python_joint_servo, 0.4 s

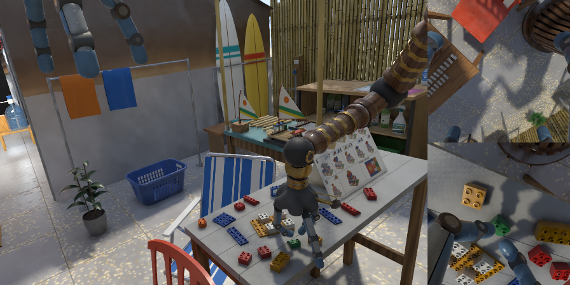R joints 47 49 -127 114 32 -83 22, 405 -64 51, 8 -4 -100, 45 90 0, 15, tips 0 -21 174, 140 0 162, 0 14 172, -138 0 163. L joints -27 107 70 135 -116 -92 -21, 368 479 633, 0 0 -100, 0 -100 0, 195, tips 0 110 179, 110 0 179, 0 -110 179, -110 0 179. Torso joints 585. Base. Camera -65 572 642, 75 -57 -33, -63 -77 -10
right.servo_j([0.826, 0.847, -2.222, 1.985, 0.560, -1.454, 0.390])
right.gripper.move(0.015)
right.move_thumb(0.000, -0.021, 0.174)
right.move_index(0.140, 0.000, 0.162)
right.move_middle(0.000, 0.014, 0.172)
right.move_ring(-0.138, 0.000, 0.163)
left.servo_j([-0.473, 1.860, 1.215, 2.354, -2.019, -1.610, -0.372])
left.gripper.move(0.195)
left.move_thumb(0.000, 0.110, 0.179)
left.move_index(0.110, 0.000, 0.179)
left.move_middle(0.000, -0.110, 0.179)
left.move_ring(-0.110, 0.000, 0.179)
torso.move(0.585)
base.move(0.000, 0.000, 0.000)

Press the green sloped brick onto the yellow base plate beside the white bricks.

right.servo_j([0.823, 0.842, -2.230, 1.960, 0.556, -1.431, 0.377])
right.gripper.move(0.039)
right.move_thumb(0.000, -0.029, 0.179)
right.move_index(0.146, 0.000, 0.158)
right.move_middle(0.000, 0.029, 0.179)
right.move_ring(-0.146, 0.000, 0.158)
